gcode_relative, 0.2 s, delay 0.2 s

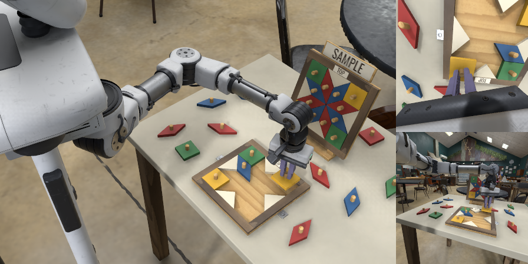R 711 -128 870, 0 0 -100, -56 83 0, 11. Base. Camera 133 -809 1921, 28 64 -71, 91 -42 -2

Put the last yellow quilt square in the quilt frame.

G91 G1 X0.0 Y-0.5 Z-0.9 A0.0 B0.0 C0.0 S0.5
